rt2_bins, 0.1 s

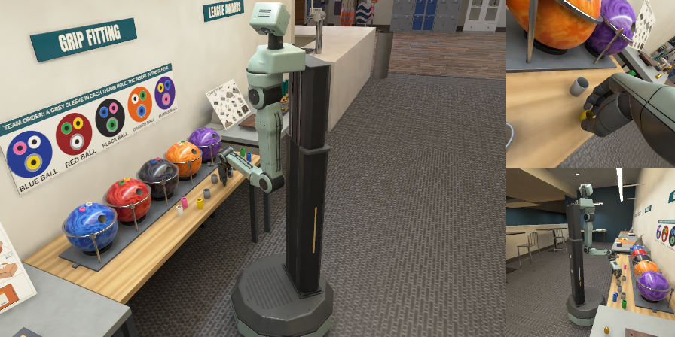R 207 -407 24, 0 0 -100, -13 -99 0, 18, tips 20 36 149, 31 74 149, 8 73 150, -13 48 80. Base. Camera 552 1426 1100, -24 -85 -48, -96 29 -4

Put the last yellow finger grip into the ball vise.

0 128 128 128 128 128 128 251 128 128 128 128 128 128 128 128 128 128 128 127 128 128 128
